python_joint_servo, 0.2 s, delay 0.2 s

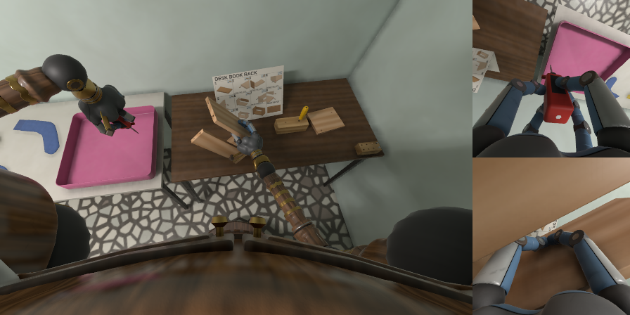R joints -48 -12 22 88 0 9 37, 670 2 239, 90 44 -6, 29 -47 83, 14, tips 0 -18 175, 14 -13 173, 2 15 176, -13 10 173. L joints 86 85 -102 131 64 -80 29, 537 449 459, 23 11 -97, -93 33 -18, 31, tips 0 26 176, 15 -12 172, -21 -25 176, -34 13 179. Torso joints 615. Base. Camera 97 5 1077, 42 1 -91, 2 -100 0
right.servo_j([-0.844, -0.202, 0.390, 1.540, 0.008, 0.165, 0.653])
right.gripper.move(0.014)
right.move_thumb(0.000, -0.018, 0.175)
right.move_index(0.014, -0.013, 0.173)
right.move_middle(0.002, 0.015, 0.176)
right.move_ring(-0.013, 0.010, 0.173)
left.servo_j([1.501, 1.477, -1.778, 2.279, 1.114, -1.394, 0.507])
left.gripper.move(0.031)
left.move_thumb(0.000, 0.026, 0.176)
left.move_index(0.015, -0.012, 0.172)
left.move_middle(-0.021, -0.025, 0.176)
left.move_ring(-0.034, 0.013, 0.179)
torso.move(0.615)
base.move(0.000, 0.000, 0.000)

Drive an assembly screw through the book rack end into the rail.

right.servo_j([-1.001, -0.158, 0.555, 1.339, -0.009, 0.358, 1.092])
right.gripper.move(0.000)
right.move_thumb(-0.002, 0.010, 0.155)
right.move_index(-0.019, 0.020, 0.144)
right.move_middle(0.011, -0.024, 0.142)
right.move_ring(0.017, -0.021, 0.147)
left.servo_j([1.503, 1.477, -1.779, 2.282, 1.112, -1.394, 0.507])
left.gripper.move(0.016)
left.move_thumb(0.003, -0.004, 0.156)
left.move_index(-0.013, -0.003, 0.153)
left.move_middle(-0.008, 0.017, 0.147)
left.move_ring(0.021, 0.007, 0.138)
torso.move(0.616)
